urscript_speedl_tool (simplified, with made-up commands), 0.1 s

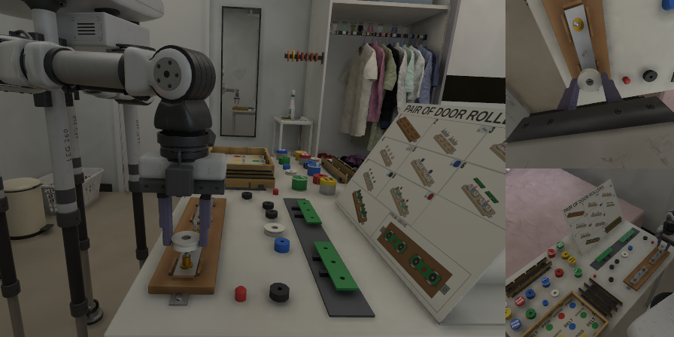R -89 207 393, 0 100 1, 100 0 3, 41. Base. Camera 274, 1 25 97, 100 -4 0

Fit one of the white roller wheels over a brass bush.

speedl(in_tool([0.001, -0.001, 0.025, 0.00, 0.00, 0.00]), a=5)
rq_move(183)
set_base([0.000, 0.000, 0.00])
